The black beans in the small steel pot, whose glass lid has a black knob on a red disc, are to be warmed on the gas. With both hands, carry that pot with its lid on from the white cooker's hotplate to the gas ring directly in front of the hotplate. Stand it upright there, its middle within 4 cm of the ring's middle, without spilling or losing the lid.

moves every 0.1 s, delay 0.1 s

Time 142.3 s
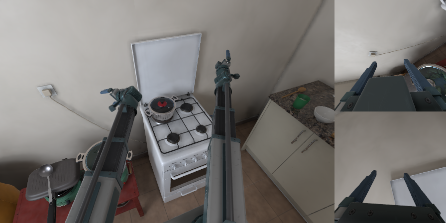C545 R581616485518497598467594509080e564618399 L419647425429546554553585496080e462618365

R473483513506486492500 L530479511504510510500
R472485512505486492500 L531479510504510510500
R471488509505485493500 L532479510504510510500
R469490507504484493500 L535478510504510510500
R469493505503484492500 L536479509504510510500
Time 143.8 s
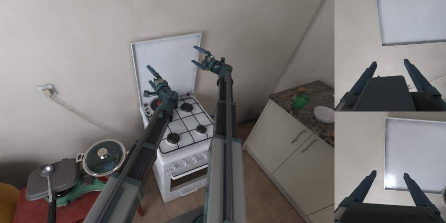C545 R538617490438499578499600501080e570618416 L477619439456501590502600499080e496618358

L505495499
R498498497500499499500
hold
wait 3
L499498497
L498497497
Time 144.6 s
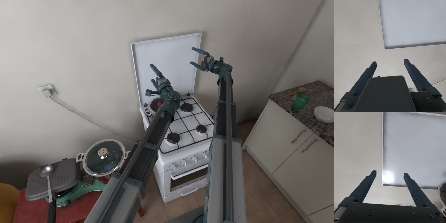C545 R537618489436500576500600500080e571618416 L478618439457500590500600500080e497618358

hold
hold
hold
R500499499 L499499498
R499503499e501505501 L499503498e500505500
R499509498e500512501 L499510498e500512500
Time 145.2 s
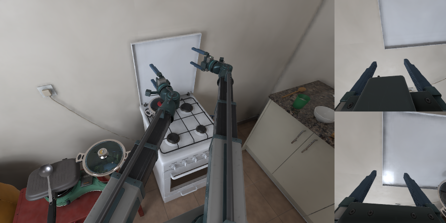C545 R537619490436500576500600500080e571618417 L478618439457500590500600500080e497618358

R499516498e500519500 L500517498e500519500
R500521499e500521501 L500522499e500521500
R500526499e500523501 L500526499e500523500
R499525498e500523500 L499526498e499523500
R499524498e500523500 L499524498e499523500
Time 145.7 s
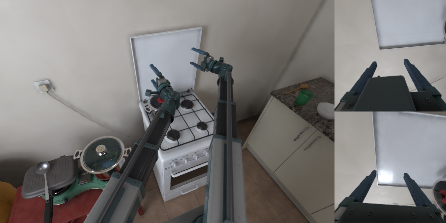C545 R537619489436501576501600499080e571618416 L478619439457501590501600499080e497618358

R499524498e500522500 L499524498e499522500
R499523498e500523501 L499523498e499523500
R499523498e500523500 L499524498e499523500
R499521499e500522501 L499522499e500522500
R499522499e500522501 L500523499e500522500
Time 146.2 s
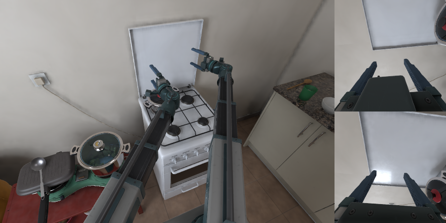C545 R537619489436502576501600499080e571618417 L478619439457502590501600499080e497618358

R499522498e500522501 L500523498e500522500
R500523498e500523500 L499523498e499523500
R500522498e501523501 L499522498e499523500
R500519499e501522501 L499520499e500522500
R499514499e500520501 L500514499e500520500
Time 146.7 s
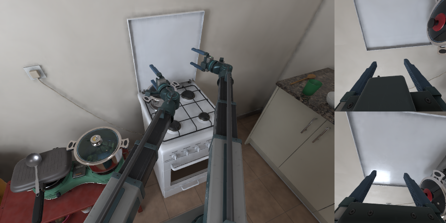C545 R537619489436501576501600499080e571618417 L478619439457501590500600499080e497618358

R499507498e500512501 L500507498e500512500
hold
L499497498
hold
hold
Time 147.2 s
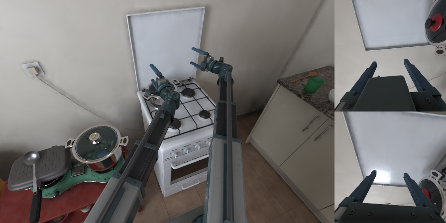C545 R537618489436500576500600500080e571618416 L478618439457500590500600500080e497618358

hold
R499498499 L499500498
R499502499e500505501 L499503498e499505500
R499507499e500510501 L499508499e499510500
R500513499e501516500 L500513499e500516500
R500517498e501519500 L500518499e500519500
R500522498e500522500 L500522498e500522500
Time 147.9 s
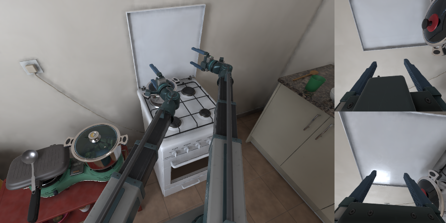C545 R537618489436500576500600500080e571618417 L478618439457500590500600500080e497618358

R499525498e500523500 L499526498e499523500
R499526499e500523501 L499526498e499523500
R499525499e500523501 L499525499e499523500
R499523499e500523501 L499523499e500523500
R499523498e500523500 L499524499e500523500
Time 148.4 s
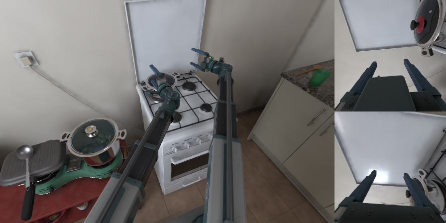C545 R537619490436502576501600499080e571618417 L478619439457501590501600499080e497618358

R499523498e500522500 L500523498e500522500
R500522499e501522501 L500523498e500522500
R500522499e501522501 L500522499e500522500
R500522499e500523500 L499523499e499523500
R499522498e500522500 L499522499e499522500
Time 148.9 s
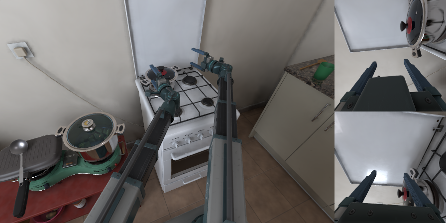C545 R537619490436502576501600499080e571618417 L478619439457501590501600499080e497618358

R499523498e500522500 L499523498e499522500
R499523499e500523500 L500523498e500523500
R500523499e500523501 L500524499e500523500
R500522499e500522500 L500523499e500522500
R500523498e500523500 L499524499e499523500
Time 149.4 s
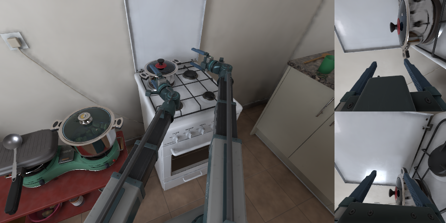C545 R537619489436502576501600499080e571618417 L478619439457502590501600499080e497618358

R499522499e500522500 L499523498e499522500
R499522499e500522500 L499522499e499522500
R499521499e500522500 L500521499e500522500
R499518498e500523500 L500519499e500523500
R499514498e500520500 L499515498e499520500
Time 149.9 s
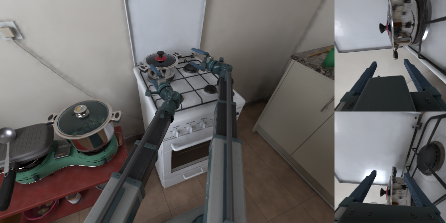C545 R537619489436501576500600499080e571618417 L478619439457501590500600500080e497618358

R500508499e500512501 L499508498e499512500
Re501505501 L499502499e499504500
R500498499
L500498499
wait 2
R494498502 L497498503
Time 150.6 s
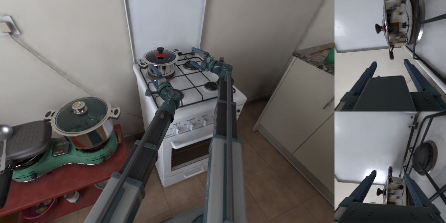C545 R537619490436500576500600500080e571618417 L478618439457500590500600500080e497618358

R488498506500500500497 L493498509500500500497
R480498512 L488498517
R475497516 L485498523500500500491
R471497519 L483498527
R471497519500499500484 L484498527500500500482
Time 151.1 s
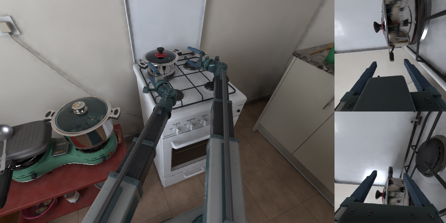C545 R528619496436500576500600500077e562618424 L473618448457500590500600500073e492618368

R471497519 L484498526
R472497518500500500490 L484498526500500500491
R474498515 L485498522
R478497513500500500494 L488498519500500500495
R483497511 L490498514
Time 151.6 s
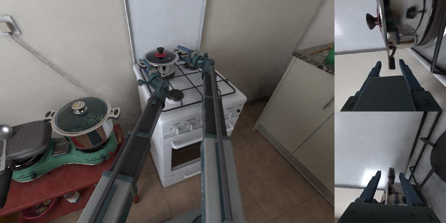C545 R514619505435500576500600500048e551618433 L465618461457500590500600500048e486618381

R488497508 L492498511
R491497504 L495497507
R493497502 L497497504
L498498501
R499498500500500500497 L499498500500500500497
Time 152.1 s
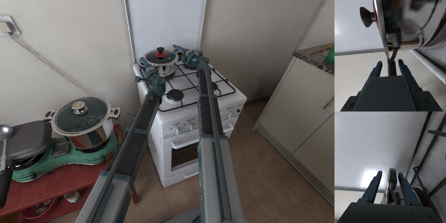C545 R508618509435500576500600500047e547618436 L462618466457500590500600500048e484618385

hold
R500497499
hold
R500497498501500500460 L499498498501500500460
R500498499501500500460 L499498498501500500460
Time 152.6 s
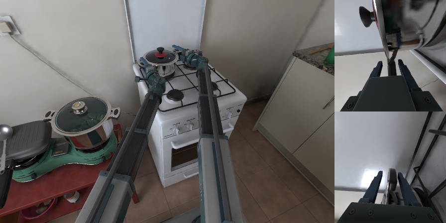C545 R508618509435500576500600500037e547618436 L462618467457500590500600500038e484618385

R499498499500500500470 L499498499500500500469
hold
hold
L500495497
hold
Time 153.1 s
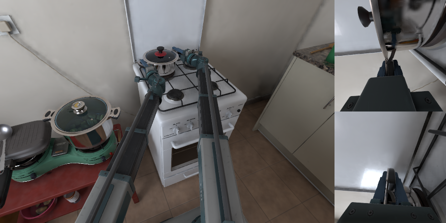C545 R508619509435500576500600500018e547618435 L462618466457500590500600500018e484618384

hold
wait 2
R500495498 L500495499
R500490498e500494501 L500490499e500494502
R499482498e500485501 L499482498e500485501
R499475498e500479502 L499475498e500479501
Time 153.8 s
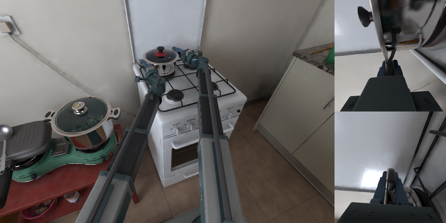C545 R508619509435500576500600500018e547618435 L462619466457500590500600500018e484618384

R499472498e500478502 L499472498e500478502
R500477498e500481501 L500476498e500481502
R500485498e500490501 L500485498e501490501
Re500498502 Le501498502
hold
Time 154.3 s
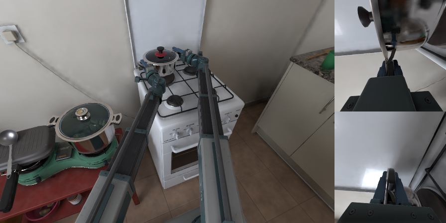C545 R508619509435500576500600500018e547618435 L462619466457500590500600500018e484618384

hold
R499496498
hold
R500496495 L500496495
R502496490 L502496490
R506496482 L506496482
R508496476 L508496476
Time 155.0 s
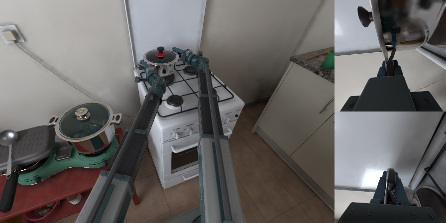C545 R509619506435500576500600500018e548618432 L463619464457500590500600500018e485618380

R510496469 L510496469
R512496463 L512496463
R514496459 L514496459
R515496458 L515496458
R515497458 L515496458
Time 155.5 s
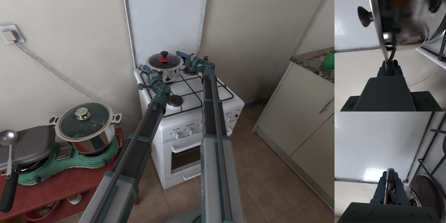C545 R516618489435500576500600500018e554618414 L469618447457500590500600500018e491618363

R515496457 L515496457
R515496457 L514496458
R514497457 L514496457
R515497458 L515497458
R514497460 L514497459
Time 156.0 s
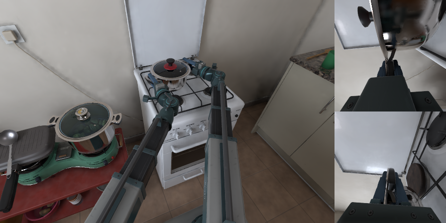C545 R524618467435500576500600500018e560618392 L478618424457500590500600500018e497618342

R512497464 L512497464
R510497469 L510497469501500500500
R508497477 L507497478
R505497484 L505497484
R502497490 L502497490
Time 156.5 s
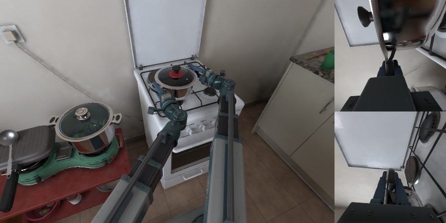C545 R530618452435500576500600500018e564618379 L484618409457500590500600500018e500618329

L501497495
hold
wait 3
R499497497
L500497498
R499497497
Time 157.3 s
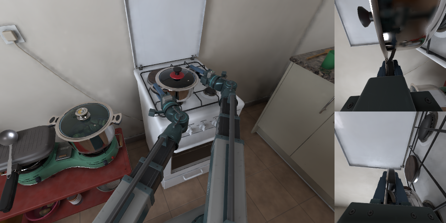C545 R531618450435500576500600500018e564618378 L484618408457500590500600500018e500618328

hold
hold
R499499497 L500499499
R499505497e500509500 L500505499e501509502
R499513498e500516500 L500513499e501516502
R498518498e500521501 L500519500e502521502
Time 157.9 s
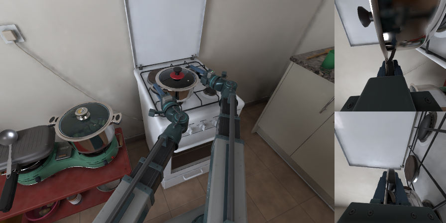C545 R531618450435500576500600500018e564619378 L484618407457500590500600500018e500619328

R498518498e500521500 L500518499e501521502
R498511497e500515500 L500511499e501515502
Re500506500 Le501506502
R499499498
hold
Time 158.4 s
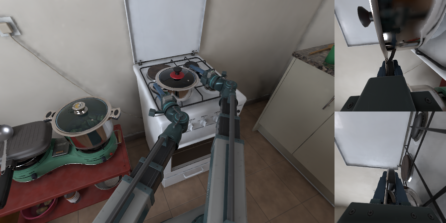C545 R531618450435499576500600500018e565618379 L484618408457500590500600500018e500618328

hold
R499500498500500500530 L500499500500500500530
hold
hold
hold
hold
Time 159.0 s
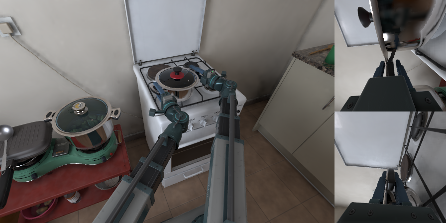C545 R530618450435500576500600500034e564618378 L484618408457500590500600500046e500618328

hold
R502498499500500500512 L500499496500500500512
R507498497 L500499491
R513498496 L501498485
R521498494501499500500 L501498476501499500500
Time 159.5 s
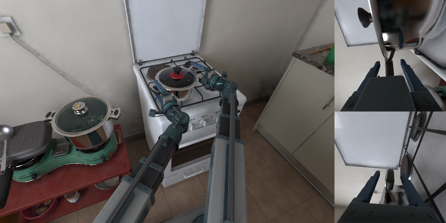C545 R533618450435500576500600500060e567618377 L485618406457500590500600500060e501618326

R528498493501499500505 L502498469501499500505
R532498492 L503499465500499500500
R533498491500499500506 L503499464500499500506
R535499491 L503499464
R534499492500499500506 L502499464501499500506
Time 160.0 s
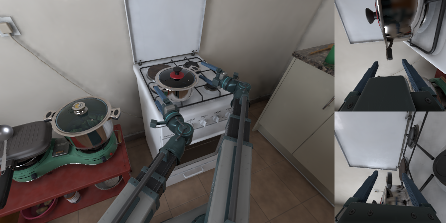C545 R549618446434500575500600500071e582618376 L487618389456500590500600500071e501618310

R531498493 L502499466
R527498494500499500503 L502499471500499500503
R520498494 L501498478
R512498496 L501499486
R505498498 L499499493
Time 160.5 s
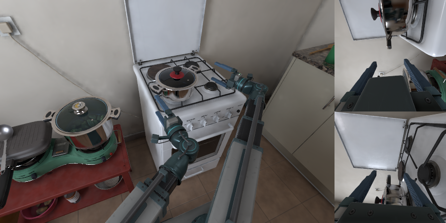C545 R563618443433500574500600500080e593618374 L488618375455500589500600500080e501618298

hold
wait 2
L500498499
hold
R499497500
hold
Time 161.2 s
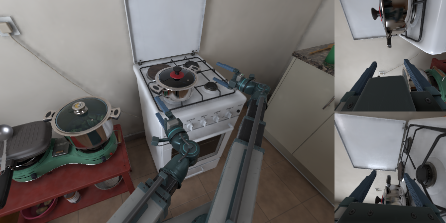C545 R564618443433499574499600500080e594618375 L488618374454500589500600500080e501618298

hold
hold
hold
hold
hold
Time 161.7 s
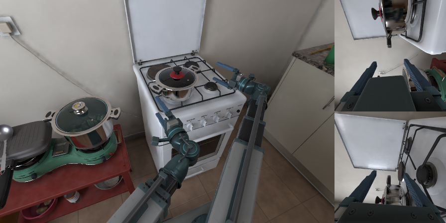C545 R564618443433499574499600500080e594618375 L488618374454500589500600500080e501618298

hold
hold
hold
hold
hold
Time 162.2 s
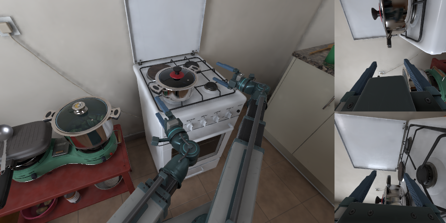C545 R564618443433499574499600500080e594618375 L488618374454500589500600500080e501618298

done
